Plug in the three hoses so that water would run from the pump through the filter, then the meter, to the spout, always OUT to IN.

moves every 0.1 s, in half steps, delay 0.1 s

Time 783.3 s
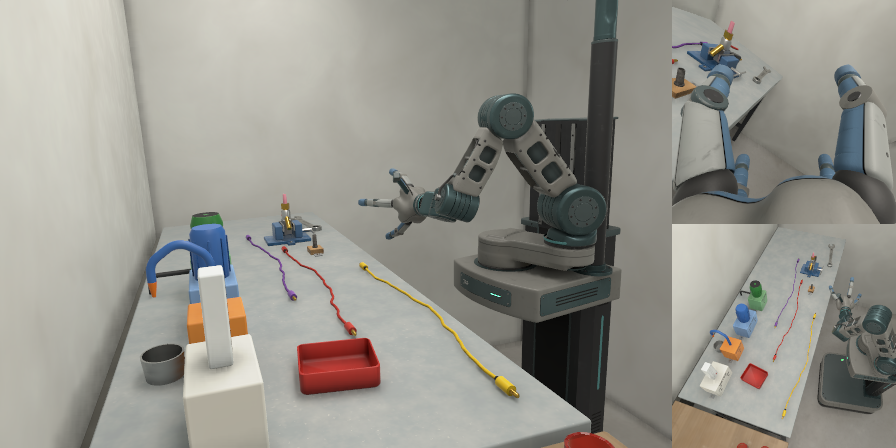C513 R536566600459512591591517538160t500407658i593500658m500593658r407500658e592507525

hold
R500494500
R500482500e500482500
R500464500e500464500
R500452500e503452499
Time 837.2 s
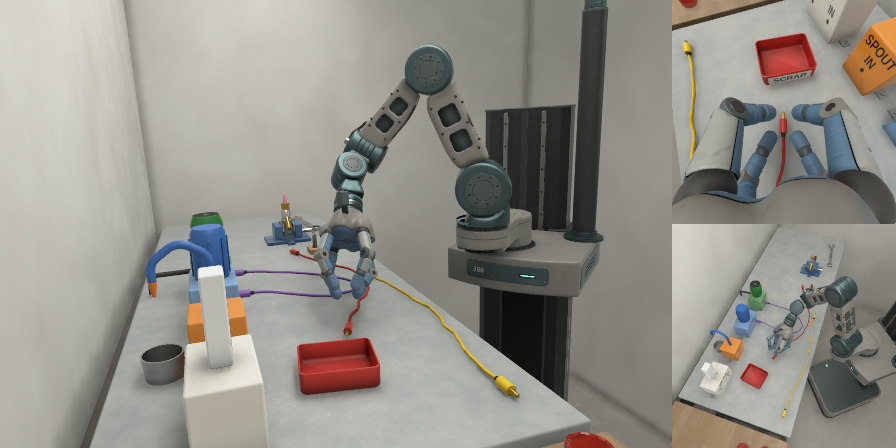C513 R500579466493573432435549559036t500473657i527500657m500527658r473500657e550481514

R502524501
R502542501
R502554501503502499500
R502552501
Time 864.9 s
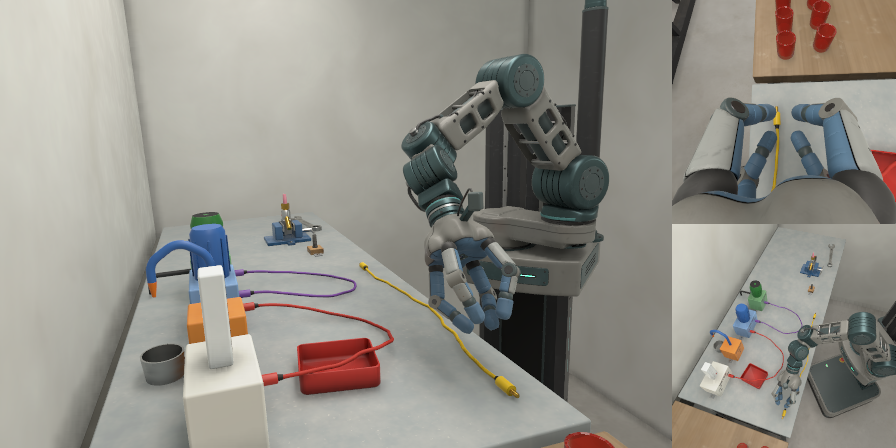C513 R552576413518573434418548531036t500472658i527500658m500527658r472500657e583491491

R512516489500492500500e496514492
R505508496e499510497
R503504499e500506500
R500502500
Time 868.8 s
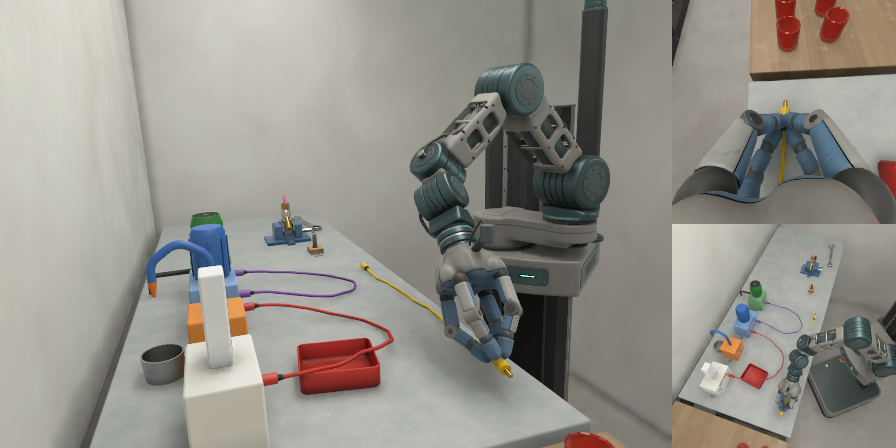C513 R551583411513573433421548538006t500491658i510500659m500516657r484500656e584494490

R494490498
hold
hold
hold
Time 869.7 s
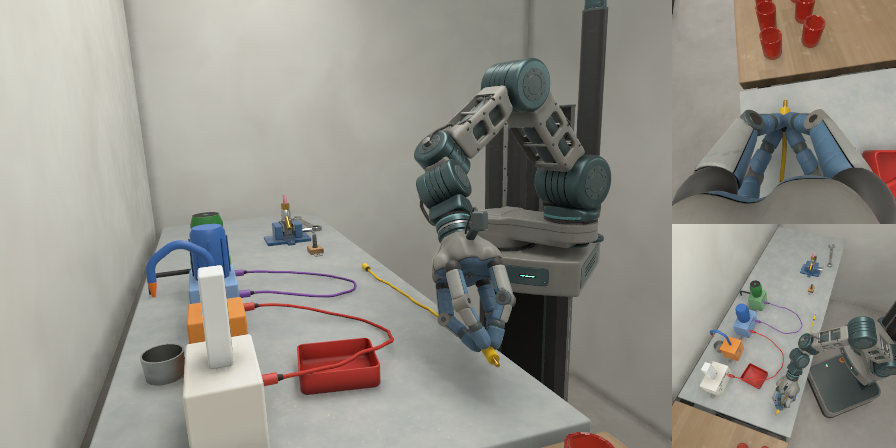C513 R547579409504573431427549547006t500491658i510500659m500516657r484500656e587491490

R454478483499538502500
R450480481497540501500
R449486482497540501500
R448492481499540502500
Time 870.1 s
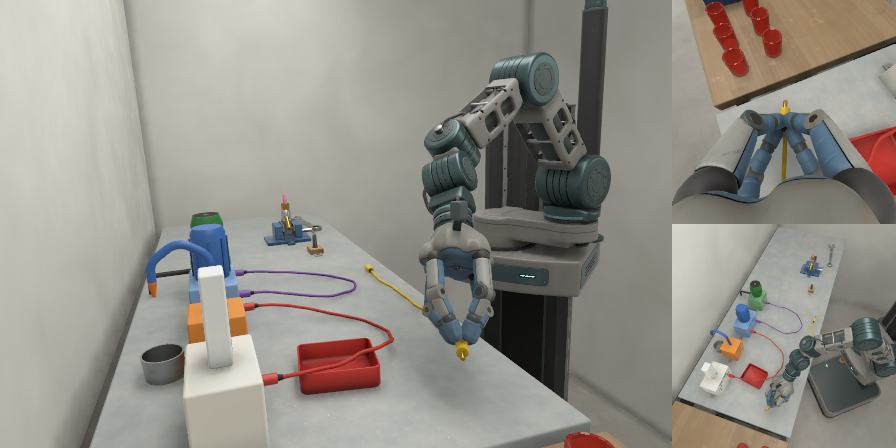C513 R536575405486572432442550564006t500491658i510500659m500516657r484500656e590490489

R446498480499540502500
R444502479499540502500
R443506480499540502500
R446508480499538502500
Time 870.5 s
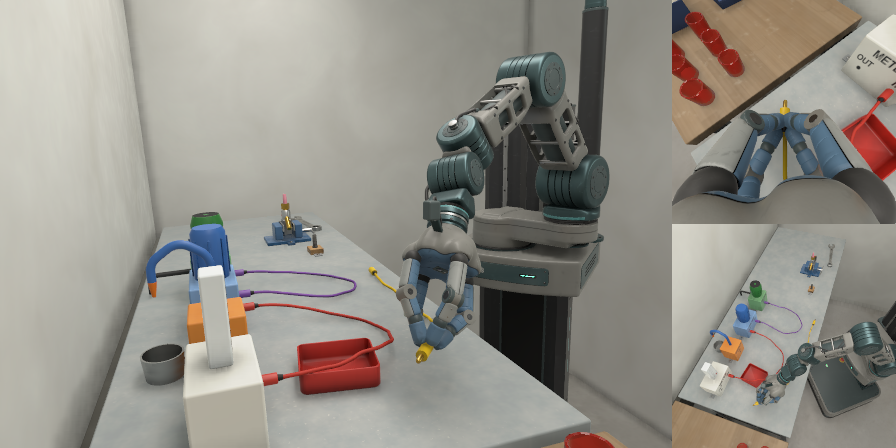C513 R526574401469571437459550576006t500491658i510500659m500516657r484500656e591491485

R446510480499538502500e495530461
R446514480499540502500
R448516481499540502500
R448520481499540504500
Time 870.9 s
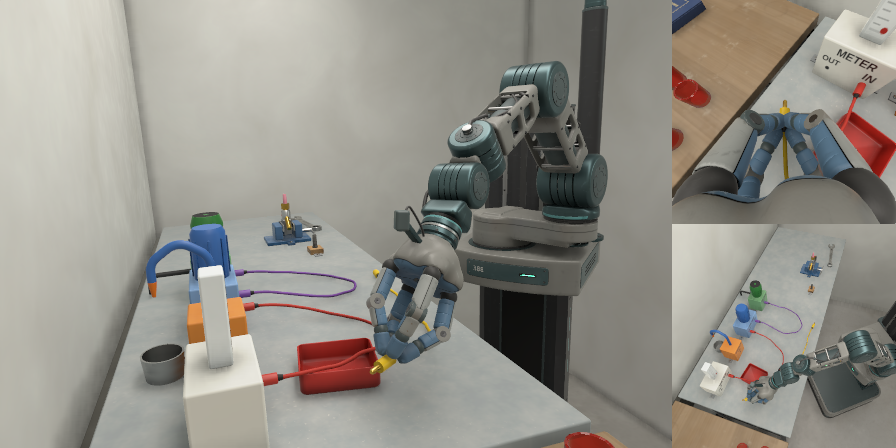C513 R513577397451570449485551585006t500491658i510500659m500516657r484500656e589498474

R446522483499540504500
R449526482499540502500
R451526483499540502500
R452526484501534503500
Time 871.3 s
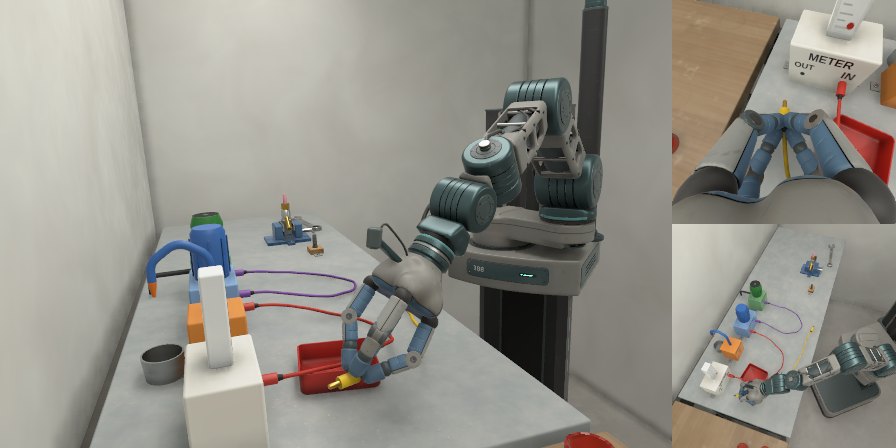C513 R501581393437569465509551585006t500491658i510500659m500516657r484500656e585507462

R457522485501526503500
R464516490499516502500
R475510495
R485506497500502500500
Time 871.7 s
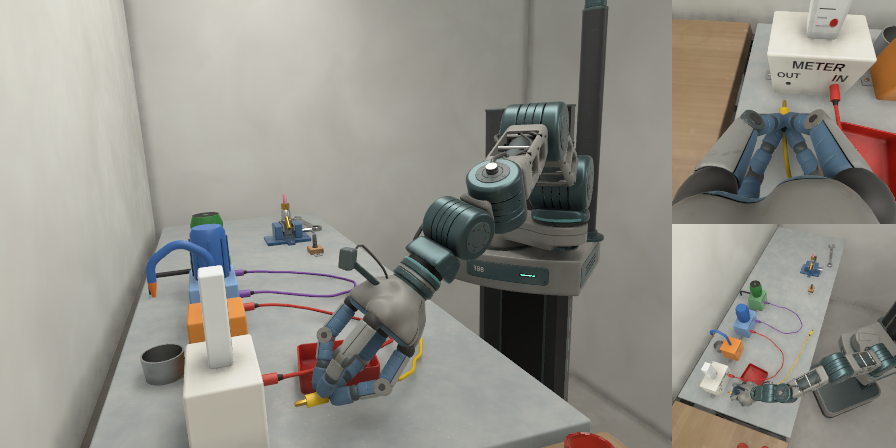C513 R493585390432569475522552583006t500491658i510500659m500516657r484500656e581514455

R492502497
hold
R498500499
hold
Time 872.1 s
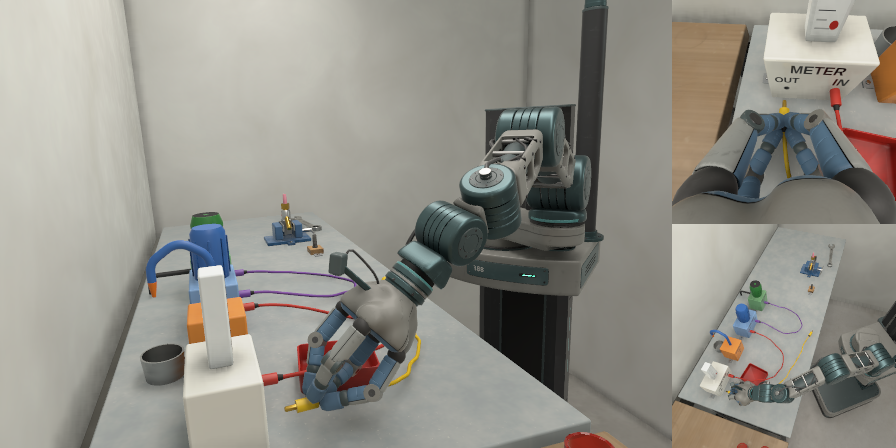C513 R491586390431569476522552583006t500491658i510500659m500516657r484500656e580515455

hold
hold
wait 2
R491502499499504502500
R482504498501506503500
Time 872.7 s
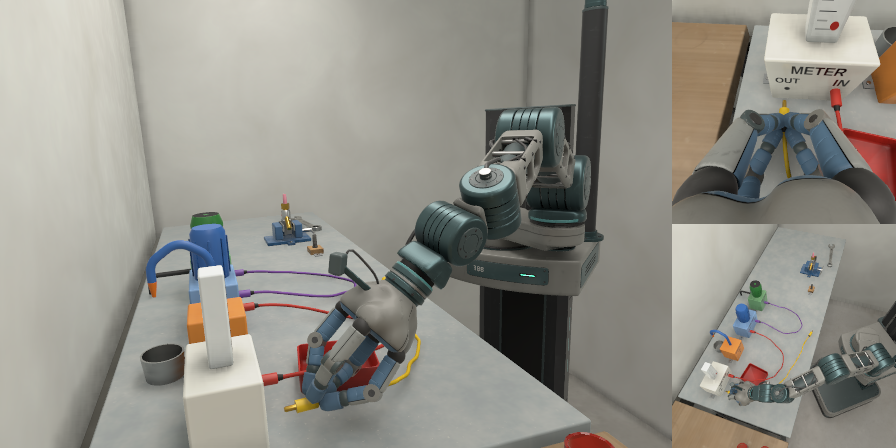C513 R491586390431569476522552583006t500491658i510500659m500516657r484500656e579515454

R478504497t500508496i488500494m500493497r507500497
R479502495499504502500t500509495i487500493m500492496r508500496
R483500496t500510495i486500492m500491496r509500496
R485500497t500508496i489500494m500494497r506500497
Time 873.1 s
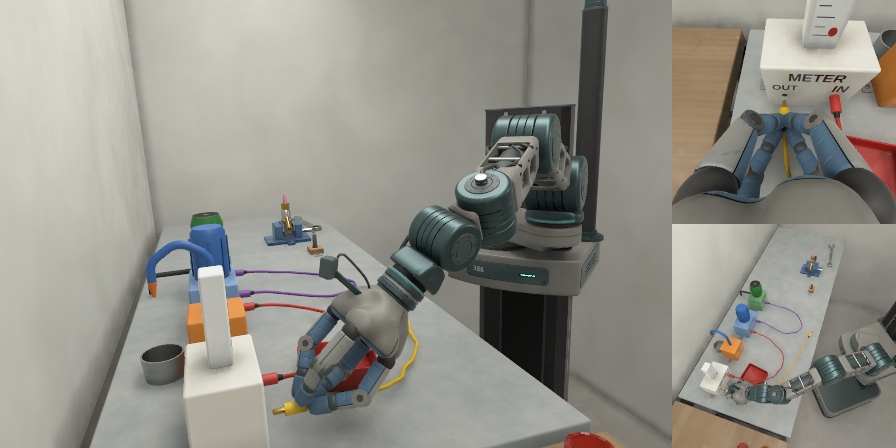C513 R487586389430567478525552582005t500491658i510500659m500515657r484500656e576518452

R485500497501500503500
R485500497498500506500
R485500497496500509500
R479498498497500512500
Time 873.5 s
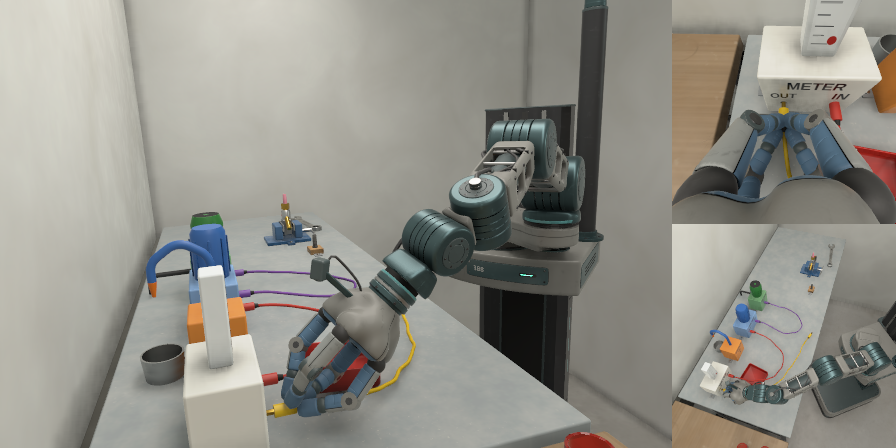C513 R484587388428566478524553581005t500491658i510500659m500515657r484500657e575519452

R471498500497500512500i488500494m500493497r507500497
R467500499497500512500i489500494m500494497r506500497
R466498501m500495498r505500498
R454496503
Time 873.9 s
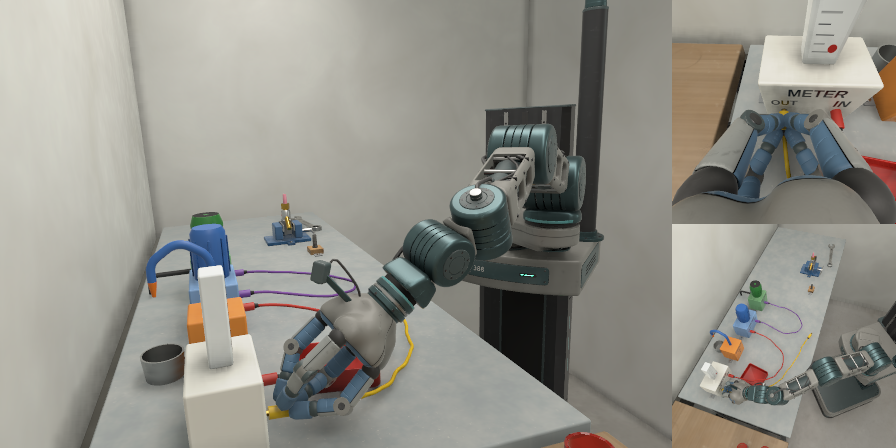C513 R482587388424561476519556581005t500491658i510500659m500515656r485500656e575521451

R449500504r505500498
R448500505
R448502505
R449502507
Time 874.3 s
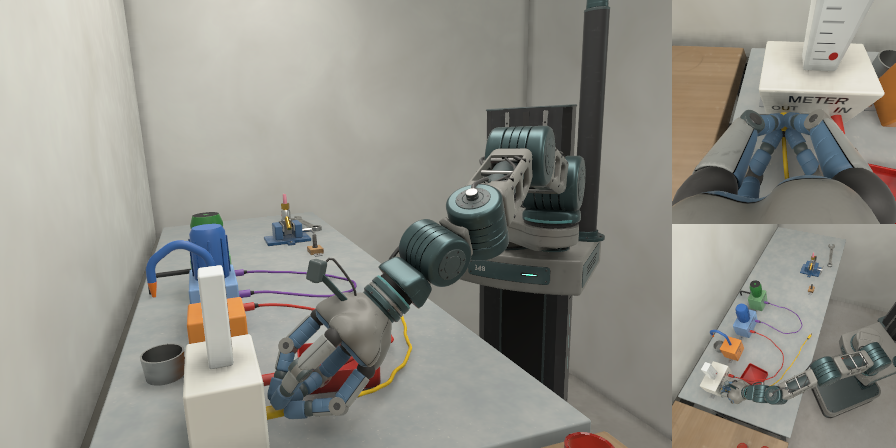C513 R480586387424561475518556581006t500491658i510500659m500516656r484500656e573522451

Rm500493497r508500497
R464512510t500508496i489500494m500492496r509500496
R472512510t500509496i488500494m500491496r511500496
R480512508t500510495i487500493m500490495r512500495
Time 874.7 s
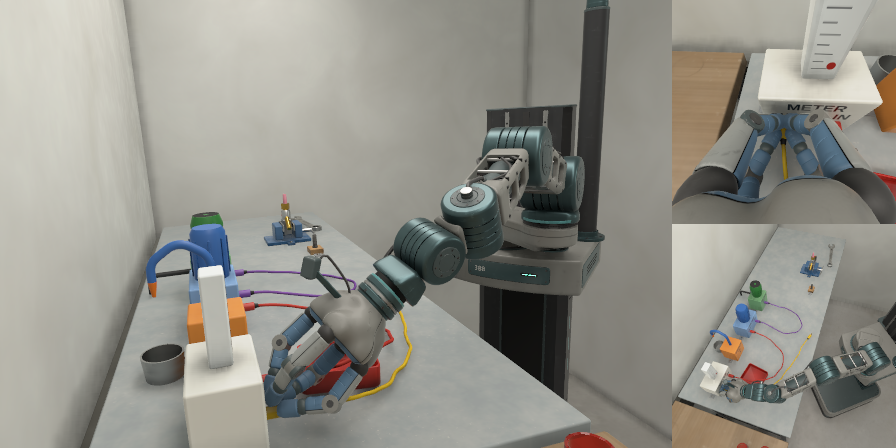C513 R478585387424559475518557580005t500492658i509500657m500516656r483500656e573522451

R496512509i485500492m500488494r513500494
R509512508t500511494i484500491m500487494r514500493
R517512507t500512493i483500490m500486493r515500492
R522512507t500513493i481500489m500485492r517500492
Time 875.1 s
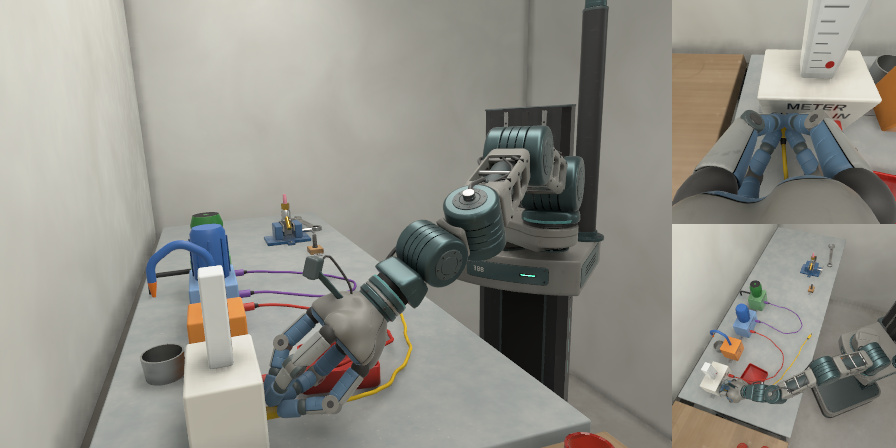C513 R479585387422558475518558579005t500492658i510500658m500515656r482500657e574521451

R523512506t500514492i480500488m500484491r518500491
R521512505i479500487m500483491r519500490
R519512504t500515491i478500486m500482490r520500489
Rt500516491i476500485m500481489r522500488
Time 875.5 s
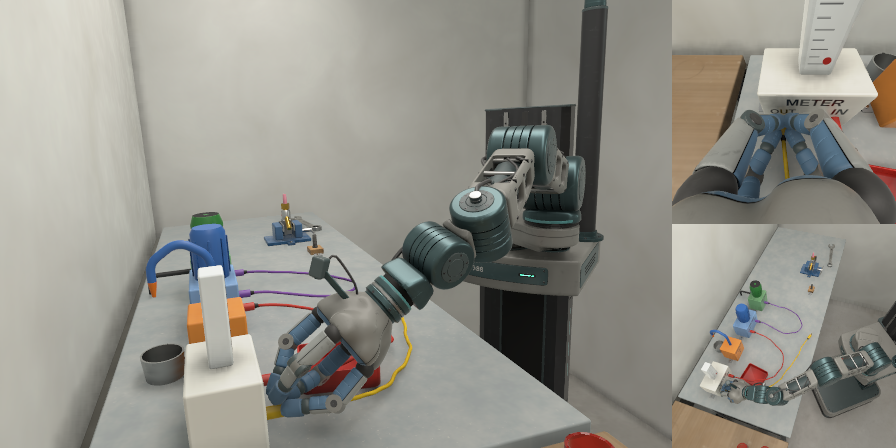C513 R480585387421557476518559579004t500492658i510500658m500515656r482500658e575521451

Rt500516490i475500484m500480488r523500487
Rt500511494i484500490m500488493r515500492
R512510501t500504497i493500496m500497498r506500497
Rt500503498i495500497m500498499r505500498
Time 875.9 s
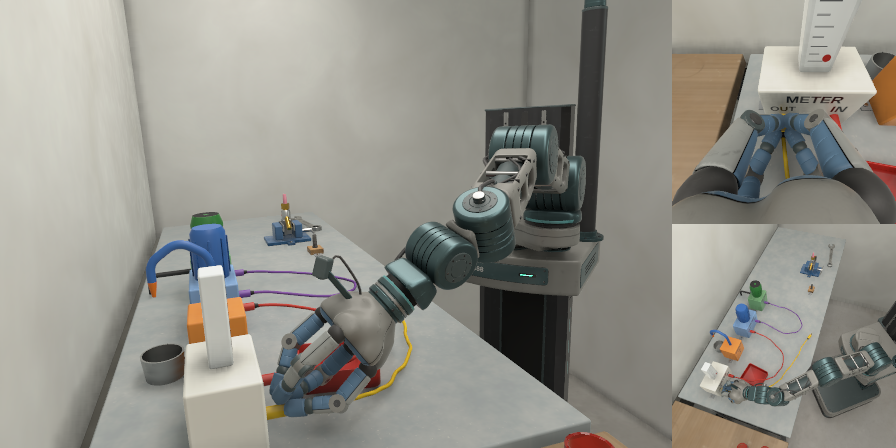C513 R481585388421557476518558579004t500492658i510500658m500515656r482500658e576521451

R506506499
R499502502t500520487i471500479m500477485r524500484
Rt500521487i469500478m500476484r526500483
R497500501t500521487i469500478m500476484e488482497
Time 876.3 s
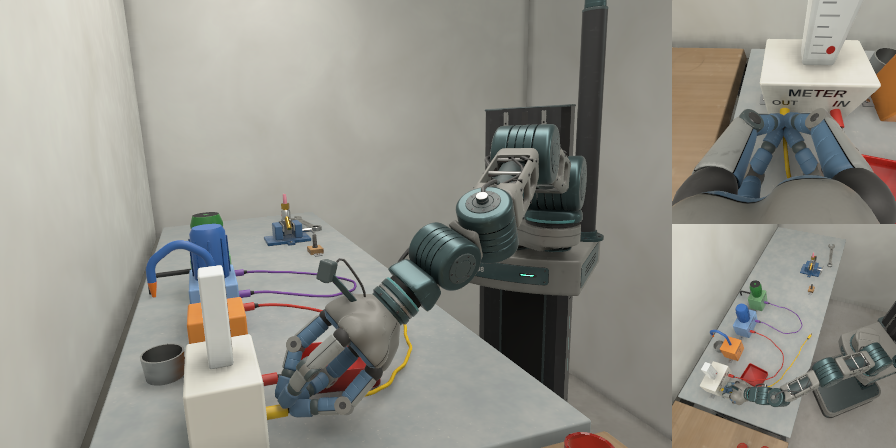C513 R482586388423559476518557580000t500492657i510500657m500511655r488500655e577521451

Rt500521486i468500477m500476483r525500483e478466493
Rt500521486i467500476m500475482r526500482e477462494
Rt500522485i466500475m500474481r527500481e477470494
Rt500523485i465500474m500473481r527500480e476474496
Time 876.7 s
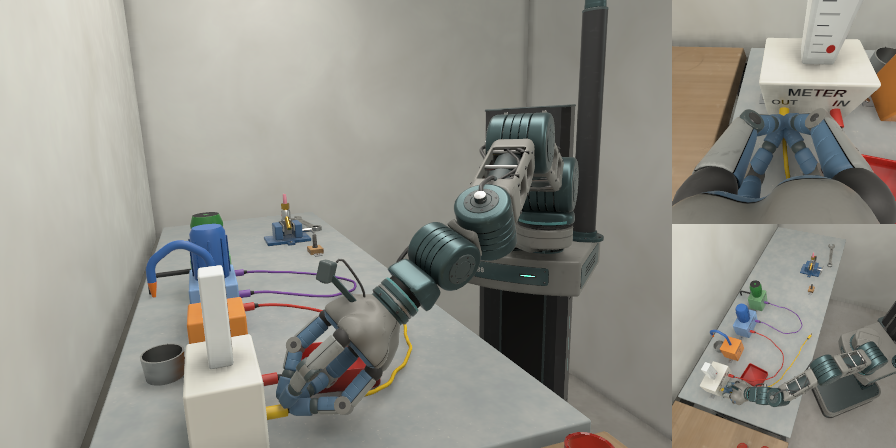C513 R482586388423559476518557580000t500493657i510500657m500511655r488500655e573514450

Rt500524484i464500473m500472480r528500479e475476497
R498500499t500525484i463500472m500471479r529500479e477478499
Rt500525483i462500471m500470478r530500478e477482499
Rt500526482i461500469m500470477r531500476e477486501
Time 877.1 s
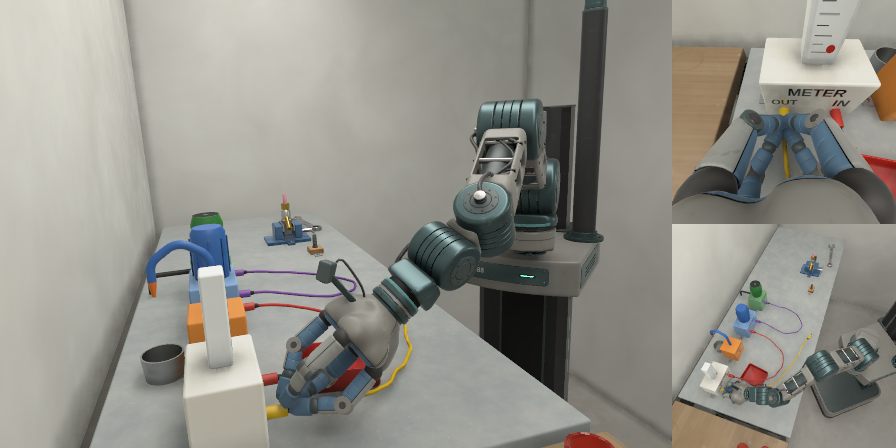C513 R482586388423559476519557580000t500493657i509500658m500511655r488500655e568510449

Rt500526481i461500468m500469476r532500475e476490503
Rt500527481i460500467m500468475
Rt500528480i459500465m500467473r534500473
Rt500528479i458500464r534500472
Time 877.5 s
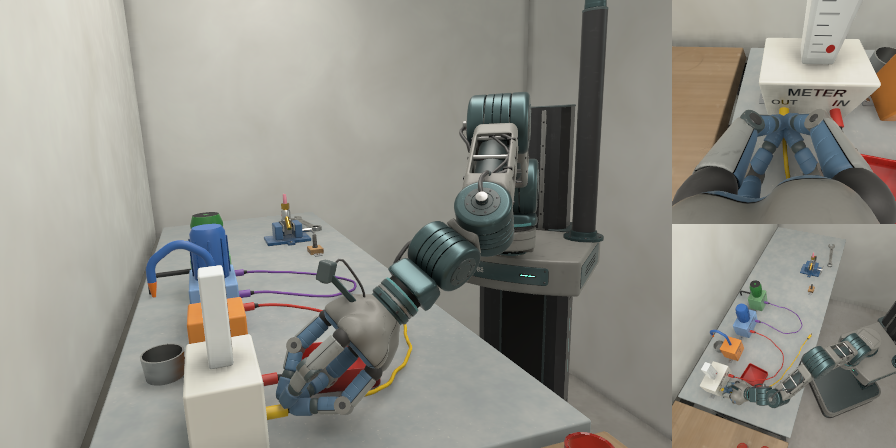C513 R482586388423559476519557580000t500493657i509500658m500511655r488500655e565508450

Rt500529479i458500463m500466472r535500471
Rt500529478i457500462m500465471r536500470
Rt500530477i456500461m500464470r537500469
Ri455500460m500463469r537500468
Rt500531476i455500458m500463467r538500467
Rt500531475i454500457m500462466r539500466
Rt500532475i454500456m500461465r539500465
Rt500532474i453500455m500461464r540500464
Rt500533473i452500453m500460463r541500462
Ri452500452m500459462
Rt500534472i451500451m500459461r542500460
Rt500534471i451500450m500458460r543500459
Rt500535470i450500448m500458458r543500458
Ri450500447m500457457r544500457
Rt500536469i449500446m500457456r544500456
Ri449500445m500456456r545500455
Rt500537468i449500443m500455454r545500453
Rt500537467i448500442m500455453r546500452
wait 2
R500496500t500533471i451500449m500458458r543500458
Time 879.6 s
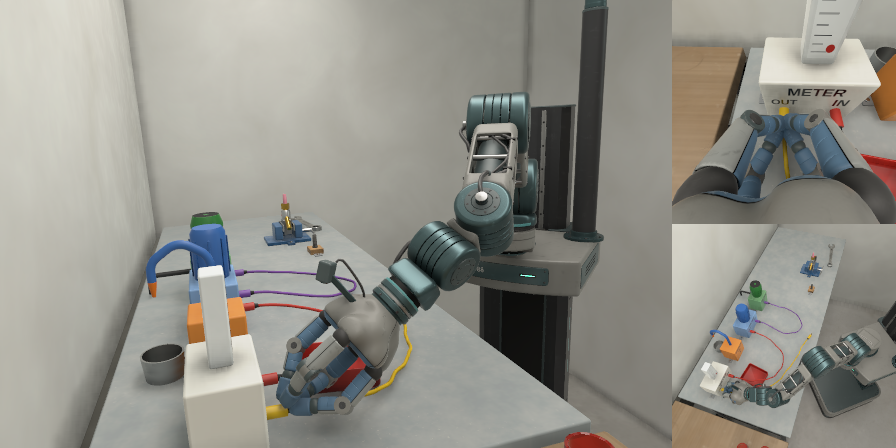C513 R482586388423559476519557580000t500494656i509500658m500511655r488500655e565508450

R500494500t500516487i470500475m500474481r527500480
R502490501t500494498i500500495m500500498r501500498
R504486501t500489501i508500500m500507503r494500502
R508480503t500481502i517500501m500519503r483500503
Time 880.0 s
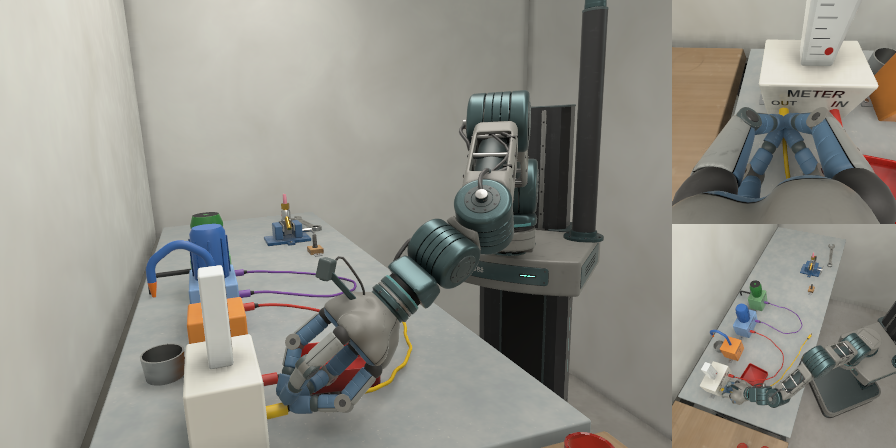C513 R483584388423559476519557580005t500488655i513500656m500512654r487500655e566507450

R515476506m500517503r485500502
R525460510m500510501r490500501
R538444516501504498500r497500500
R551436532503510492500e532446534
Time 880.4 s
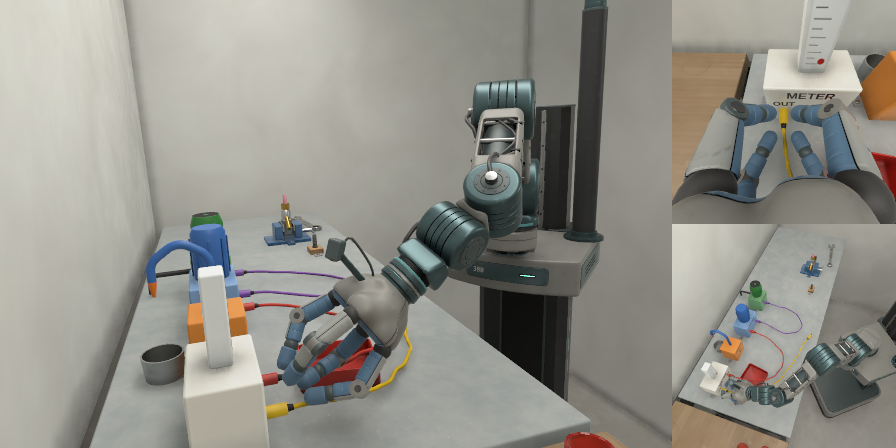C513 R488576390423559476519557580036t500473657i527500658m500528657r473500657e570501454

R559438548503514488500e538444540
R560446561503518485500e540448544
R562452565502522482500
R559458562502522482500
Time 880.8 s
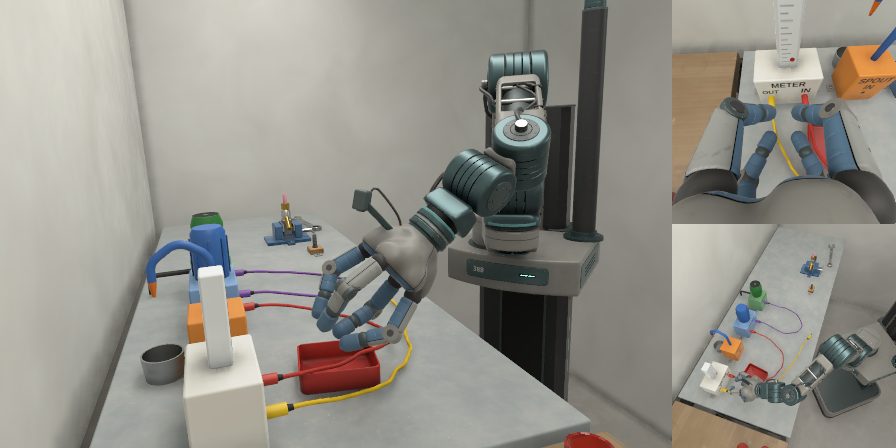C513 R501565401427566486533553578036t500472657i527500658m500528657r473500657e578490463

R549464556504520483500
R536474539503514488500
R523486523503508492500
R509494511
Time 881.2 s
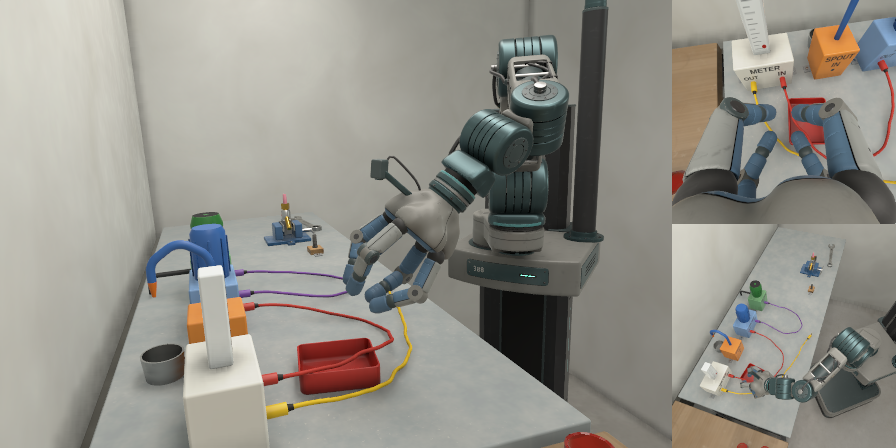C513 R508559410432573494545549575036t500472657i527500658m500528657r473500657e582485469

hold
R499500502500502500500
hold
hold
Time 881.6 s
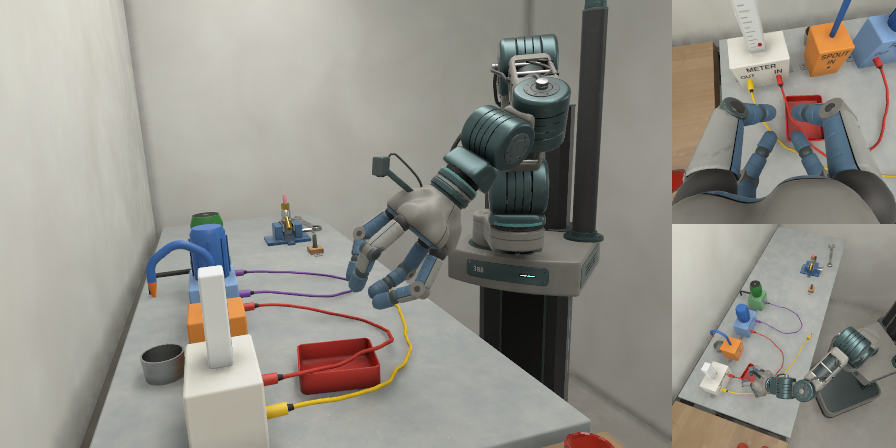C513 R509559411432573495546548574036t500472657i527500658m500528657r473500657e583485469

hold
R499500502 B500500501
B500500502
R496500502 B500500503
R496500502 B500500504
R495500504500502500500 B500500506
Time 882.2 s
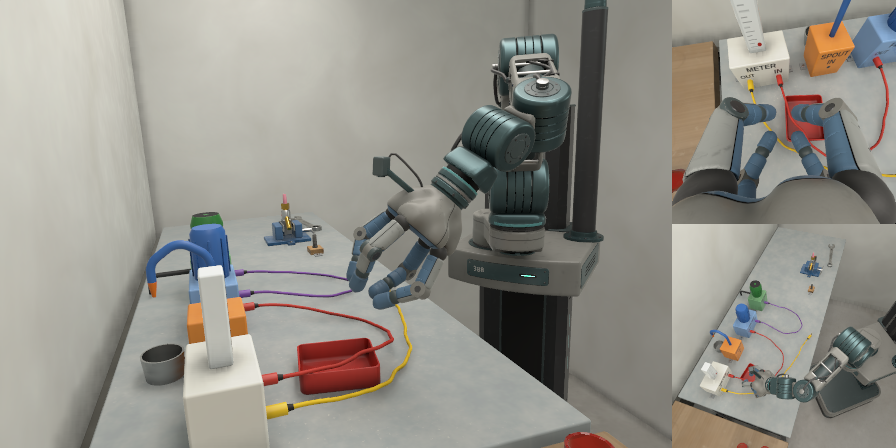C513 R509559411432573495546548574036t500472657i527500658m500528657r473500657e583485469

R494498505 B500500507
R491498506500502500500 B500500507
R487500508500502500500 B500500508
R485500511500502500500 B500500509
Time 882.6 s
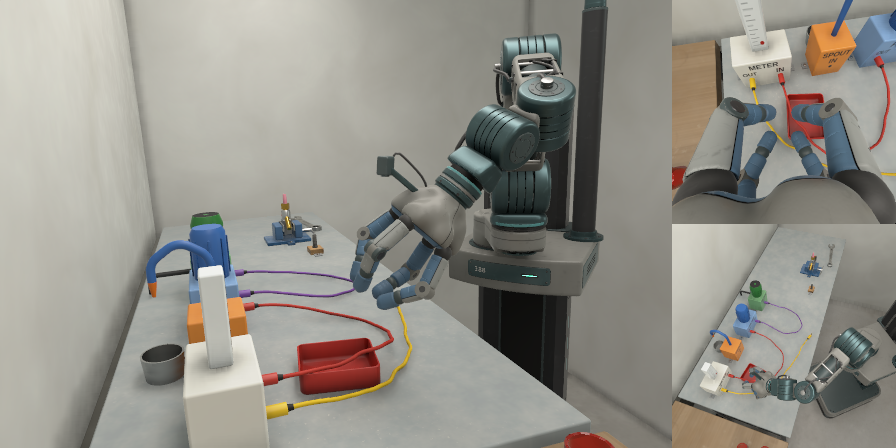C513 R510559410432573494546548575036t500472657i527500658m500528657r473500657e584485469

R485500511500504500500 B500500510
R482500512500504500500 B500500510
R479500513500504500500 B500500511
R477500516500504500500 B500500512
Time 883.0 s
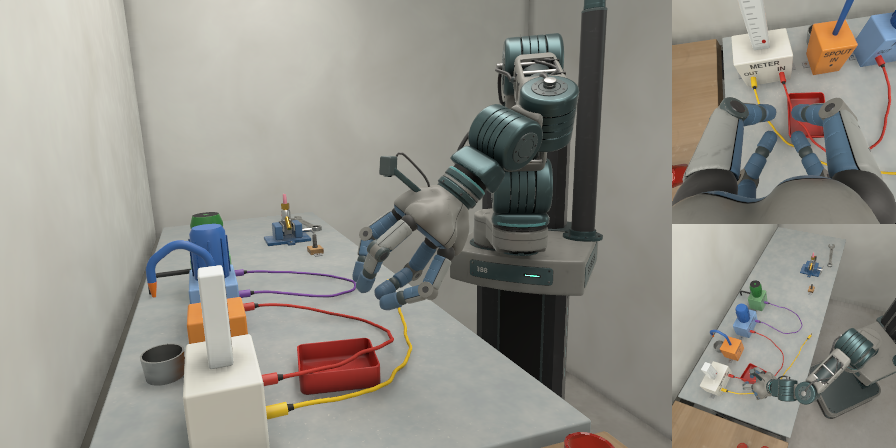C513 R511559410432573494545548575036t500472657i527500658m500528657r473500657e585485468

R477500516500504500500 B500500514
R477500516500504500500 B500500515
R474500516500506500500 B500500515
R471500521500506500500 B500500515
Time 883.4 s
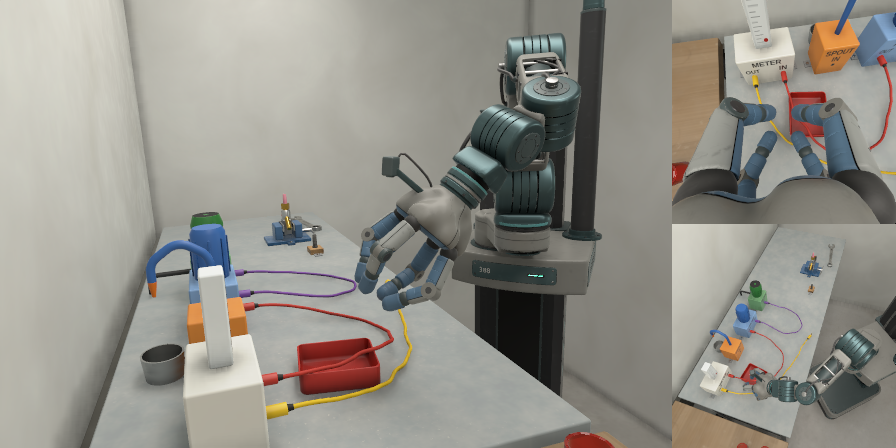C513 R512559409432573493544548575036t500472657i527500658m500528657r473500657e586485468

R467500523500506500500 B500500516
R467498523500506500500 B500500517
R468500522500508500500 B500500518
R465500522500508500500 B500500519
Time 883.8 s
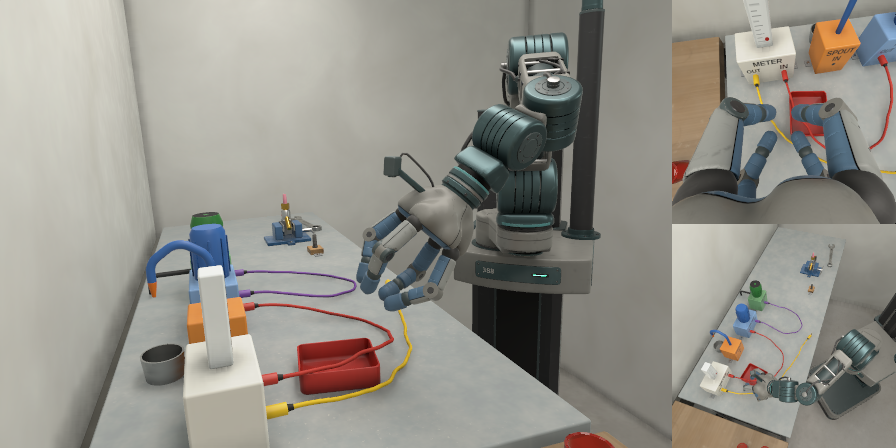C513 R513559409432573493544548576036t500472657i527500658m500528657r473500657e587485468

R461500525500508500500 B500500519
R460498526500508500500 B500500520
R459500528500508500500 B500500521
R460500526500508500500 B500500521
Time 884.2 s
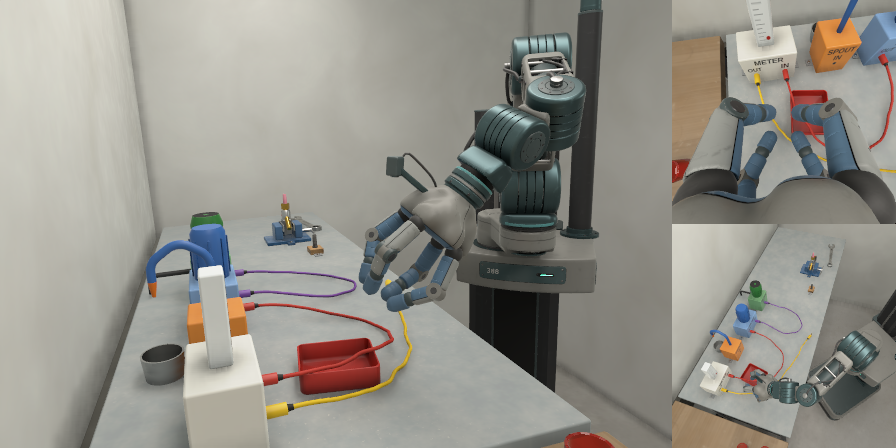C513 R513559408432573493544548576036t500472657i527500658m500528657r473500657e588485467

R459500528500508500500 B500500521
R455500530500508500500 B500500522
R454500532500508500500 B500500523
R455500530500508500500 B500500523
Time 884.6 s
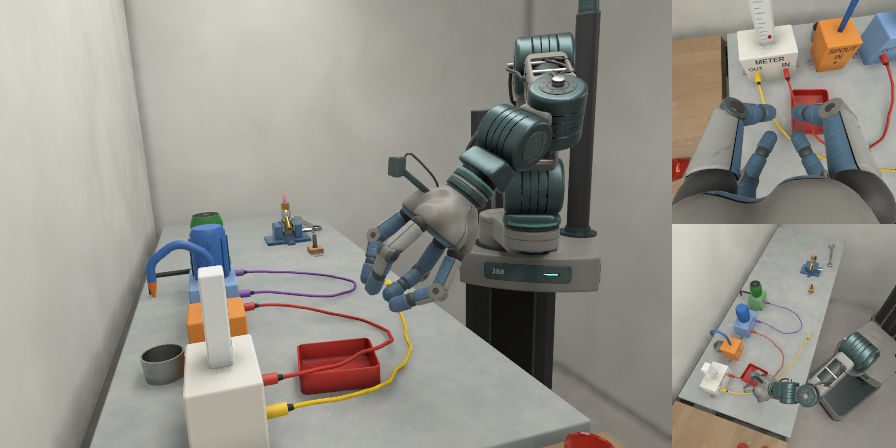C513 R514559408432573493544548576036t500472657i527500658m500528657r473500657e589485467

R455500530500510500500 B500500523
R452500530500510500500 B500500524
R450498534499510502500 B500500524
R450498534499510502500 B500500524
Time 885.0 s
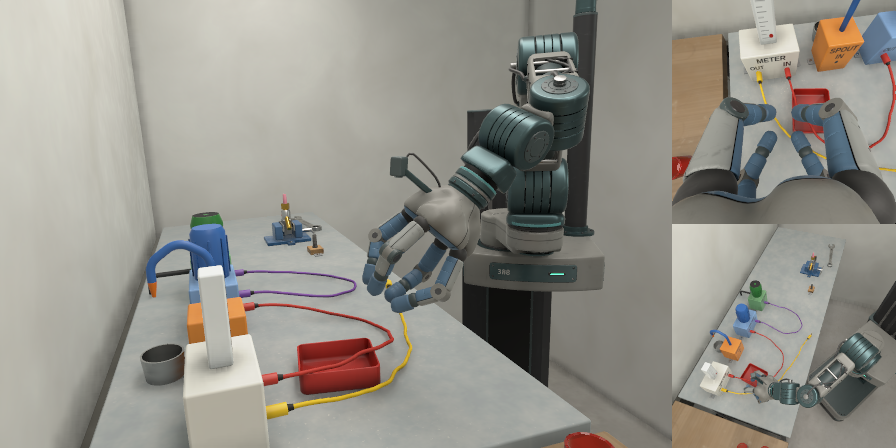C513 R514559407432573492543548576036t500472657i527500658m500528657r473500657e590485467

R450500534500510500500 B500500524
R450500534500510500500 B500500525
R450500534500510500500 B500500525
R450500534500510500500 B500500525
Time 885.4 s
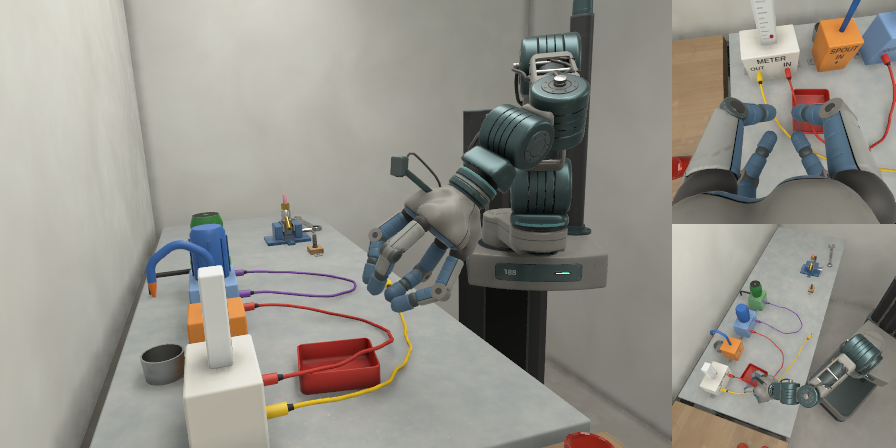C513 R515559407432573492543549576036t500472657i527500658m500528657r473500657e591485466

R447500534500510500500 B500500525
R447500534500510500500 B500500525
R447500534500510500500 B500500525
R447500534500512500500 B500500526
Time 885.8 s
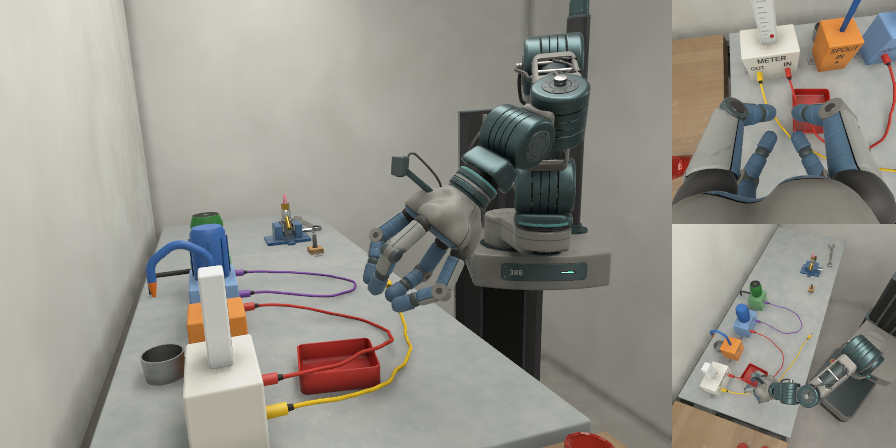C513 R515559407432573492543549576036t500472657i527500658m500528657r473500657e592485466

R447500534500512500500 B500500526
R449500535500510500500 B500500525
R448500537500510500500 B500500524
R446500536500510500500 B500500525
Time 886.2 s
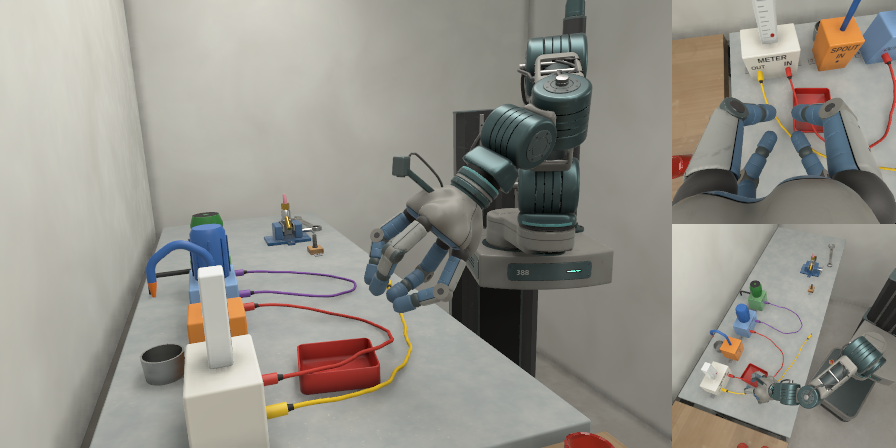C513 R515559407432573492543548576036t500472657i527500658m500528657r473500657e593486466

R447500534500510500500 B501500525
R450500534500510500500 B501500524
R449500533500510500500 B500500524
R447500534500510500500 B499500524
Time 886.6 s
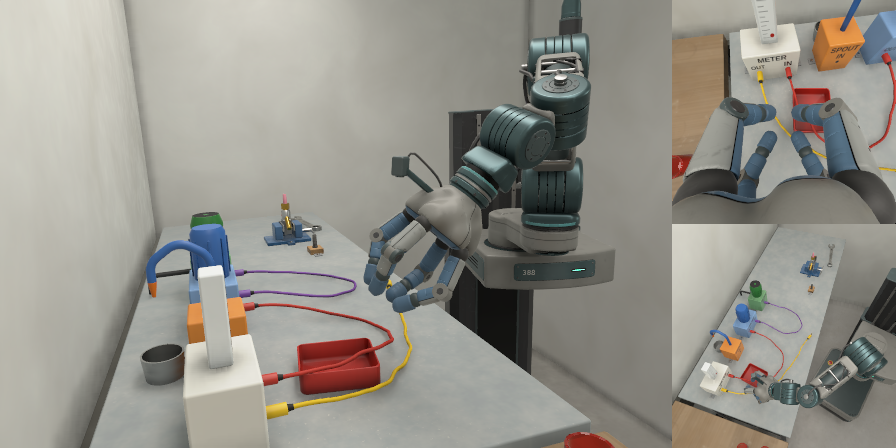C513 R515559407432573492543548576036t500472657i527500658m500528657r473500657e594486465

R450498534499510502500 B500500523
R451500532500510500500 B500500522
R451500532502510501500 B500500522
R451500532502510501500 B500500522
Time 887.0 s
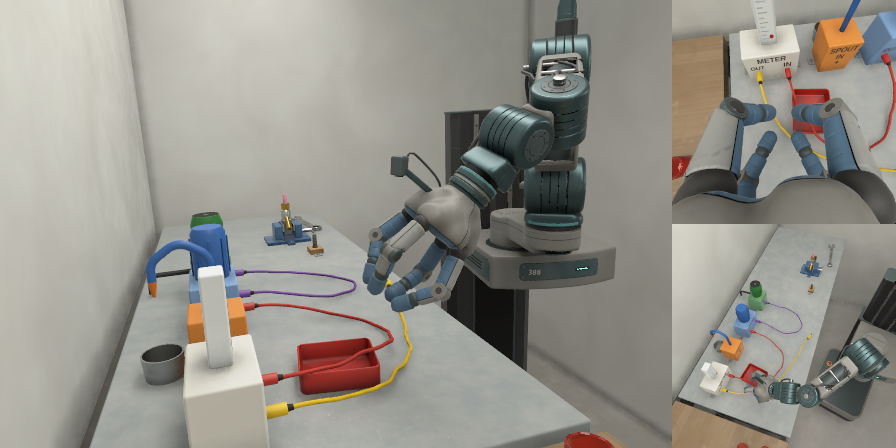C513 R514559407432573492544548576036t500472657i527500658m500528657r473500657e595487465

R454500532500510500500 B500500522
R456500528500508500500 B500500521
R455498530500508500500 B500500520
R455498530500510500500 B500500520
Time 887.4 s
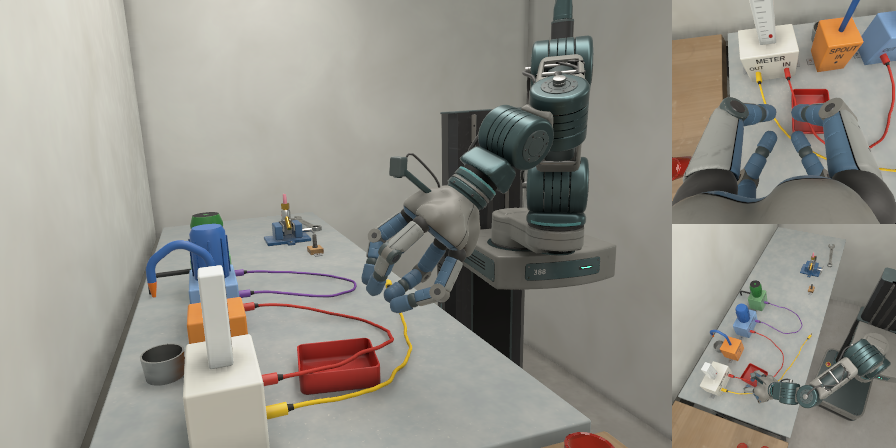C513 R514559408432573493543548576036t500472657i527500658m500528657r473500657e596487465

R458500529500510500500 B500500519
R459500528499508502500 B500500519
R460500526499508502500 B500500518
R460500526500508500500 B500500517
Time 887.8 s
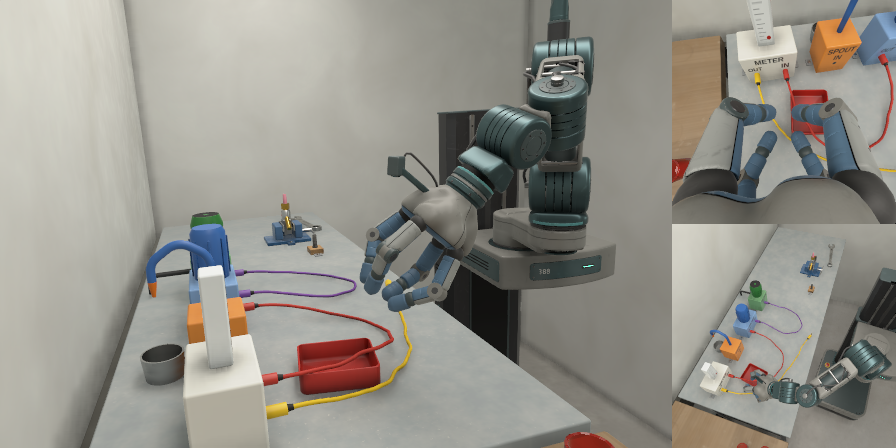C513 R514559408432573493544549576036t500472657i527500658m500528657r473500657e596488464

R461500525500508500500 B500500516
R464500524500506500500 B500500515
R467500523500506500500 B500500515
R468500522500506500500 B500500514
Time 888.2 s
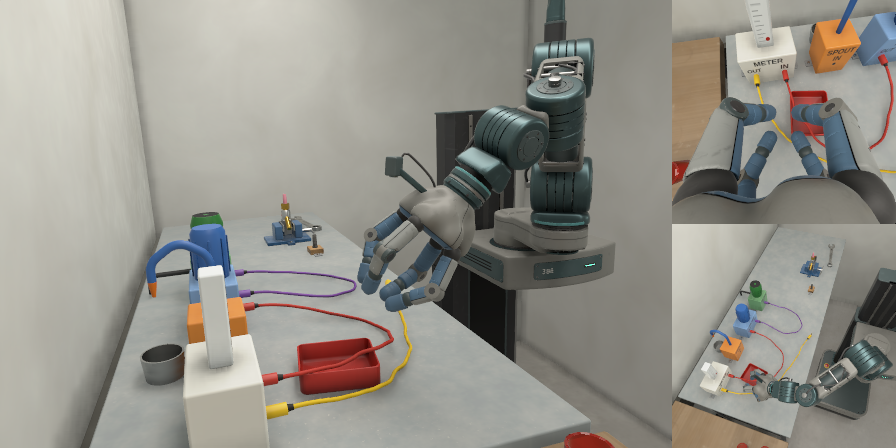C513 R513559409432573493544548575036t500472657i527500658m500528657r473500657e596488464

R469500520500506500500 B500500513
R471500521500506500500 B500500512
R472500520500506500500 B500500511
R474500516500506500500 B500500510
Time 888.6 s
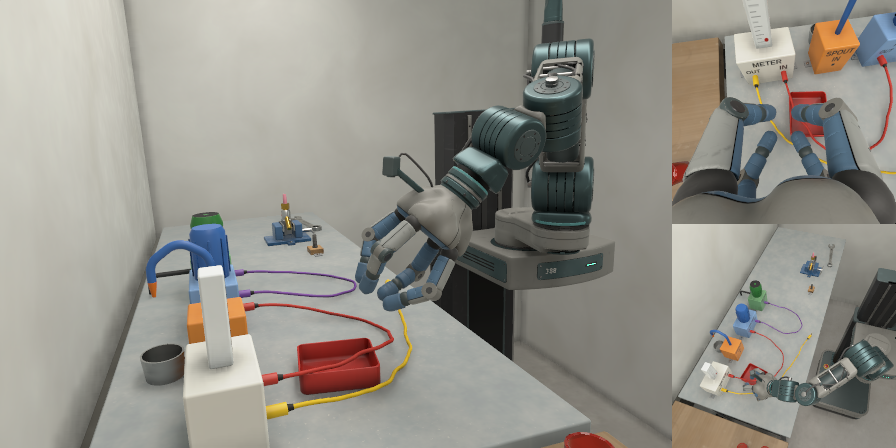C513 R512559409432573493545548575036t500472657i527500658m500528657r473500657e596488464

R477498516 B500500509
R480500515500504500500 B500500509
R481500514500504500500 B500500508
R483500510500504500500 B500500507
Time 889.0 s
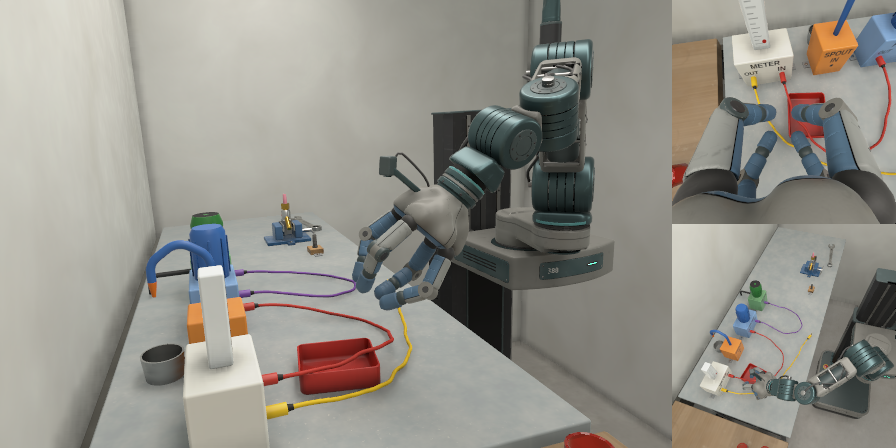C513 R511559410432573494545548575036t500472657i527500658m500528657r473500657e596489464

R483500510500504500500 B500500505
R485500511 B500500504
R487500508500502500500 B500500504
R491500506
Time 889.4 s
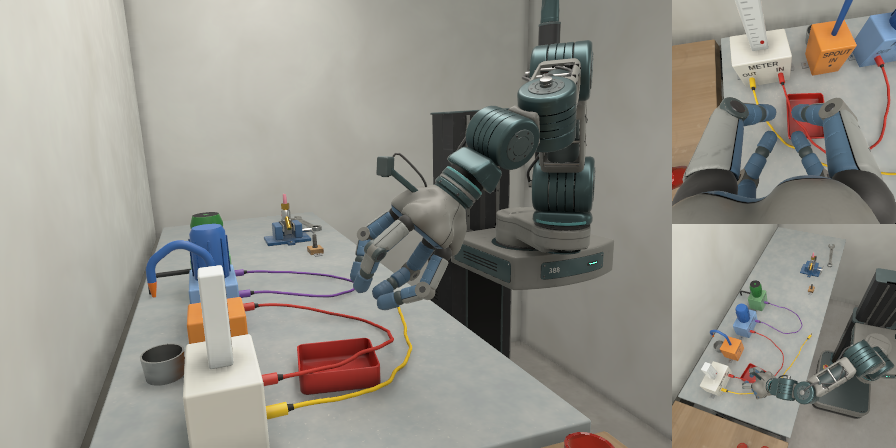C513 R510559410432573494546548575036t500472657i527500658m500528657r473500657e595489464

R494500505500502500500 B500500502
R494500505
R495500504 B501500500
R495500507 B502500500
